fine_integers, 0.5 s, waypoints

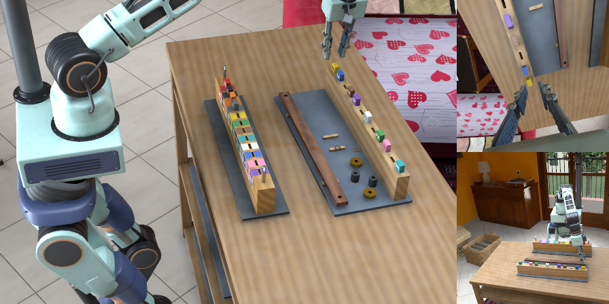R 687 211 155, -1 19 -98, -100 -1 1, 30. Base. Camera 57 -1341 1169, 17 76 -63, 97 -22 -1
68695,21052,15481,-21331,21135,2178,3009,0,0,0

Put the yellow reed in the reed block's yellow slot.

69747,21560,10807,-21240,20991,2180,3009,-9,-2,1
